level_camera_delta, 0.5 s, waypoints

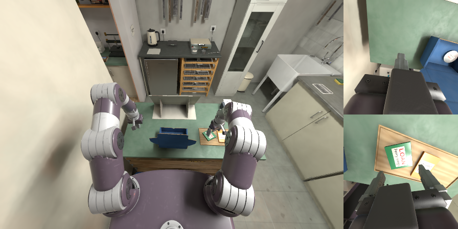R 329 828 475, 1 100 0, 89 -1 45, 94. L -244 741 476, 0 100 7, 100 0 -1, 0. Base. Head 0 52. Camera 1793, 0 79 62, 100 0 0

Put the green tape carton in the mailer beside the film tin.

R496570516500502500500 L500500501500500500501 B500500500
